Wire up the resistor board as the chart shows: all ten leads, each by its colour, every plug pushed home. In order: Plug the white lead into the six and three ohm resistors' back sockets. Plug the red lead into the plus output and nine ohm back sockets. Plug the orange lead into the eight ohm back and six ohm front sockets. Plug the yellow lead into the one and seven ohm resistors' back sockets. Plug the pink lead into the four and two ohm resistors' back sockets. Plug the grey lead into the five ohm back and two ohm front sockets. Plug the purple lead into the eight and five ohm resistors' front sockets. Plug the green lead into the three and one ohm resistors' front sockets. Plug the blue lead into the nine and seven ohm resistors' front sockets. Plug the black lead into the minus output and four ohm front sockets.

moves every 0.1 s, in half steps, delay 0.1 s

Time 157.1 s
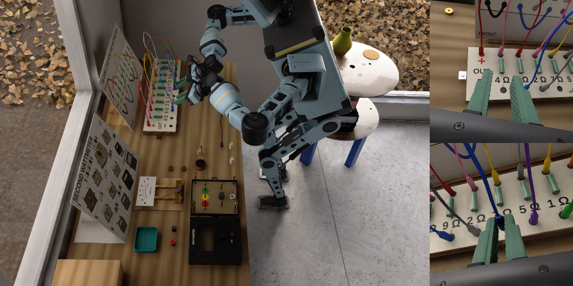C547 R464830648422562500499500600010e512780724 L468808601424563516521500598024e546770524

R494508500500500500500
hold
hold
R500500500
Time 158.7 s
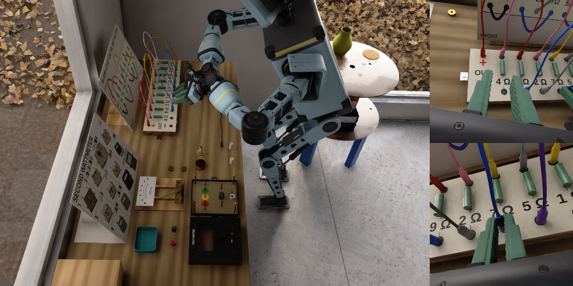C547 R462839648420561500500500600010e513784722 L468807601424563516520500598024e546769524

R500540500
R500536500
hold
R500526500
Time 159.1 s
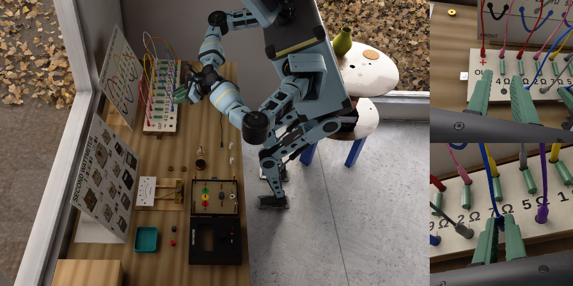C547 R462840648419559500500500600010e513786722 L468807601424563516520500598024e546769524

R500518500
R500508500
R500500500
R500498500
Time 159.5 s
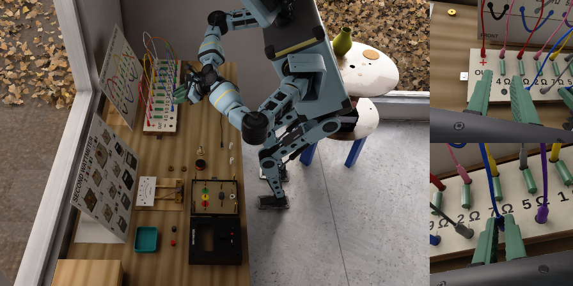C547 R462840648420561500500500600010e513785722 L468808601424563516520500598024e546769524

hold
hold
R500496500499500499514
hold
R500496500500500500500
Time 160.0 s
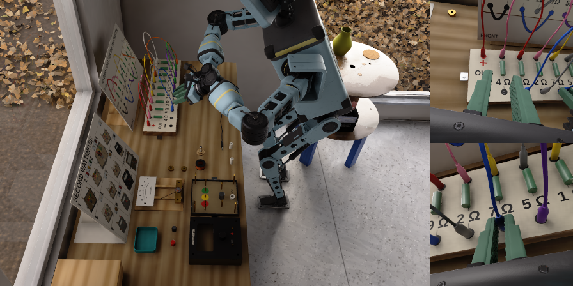C547 R462840648422562500500500600010e513785722 L467808601424563516520500598024e546769524

hold
R515494505503498497500 L503498497
R542476512506494494500 L509490495499500499500
R566464528514486486500e495460535 L523490486496502496500
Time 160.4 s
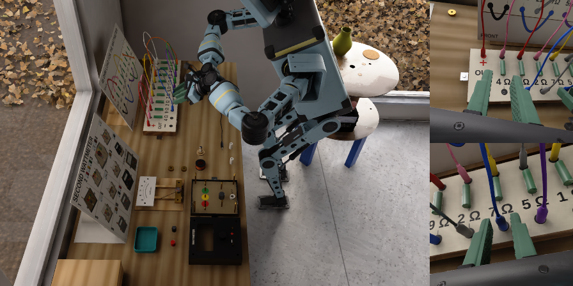C547 R463839648422563500499500600024e513784723 L468808601424563516520500598024e546769524

R584466547527474474500e496444551 L540500478490508493500
R585474557536464465500e500440555 L552512470485512487500
R579484557540462461500 L556520471481516483500
R570492552540462461500 L557526476476520478500
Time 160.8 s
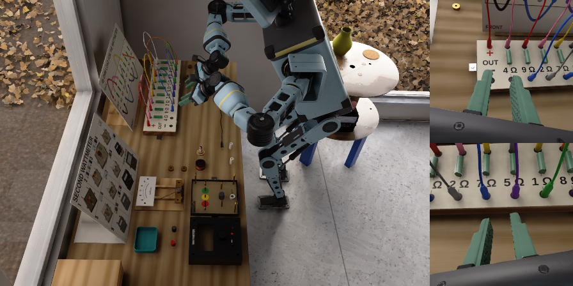C547 R479832657434575499481484597024e512774733 L475807596428568515525505597024e552767520

R564496547540462461500 L558532477471524475500
R560498542542460460500 L560534479468526472500e509484497
R556502538542460460500 L558534480465528470500
R554504534539462460500 L557536481462532467500
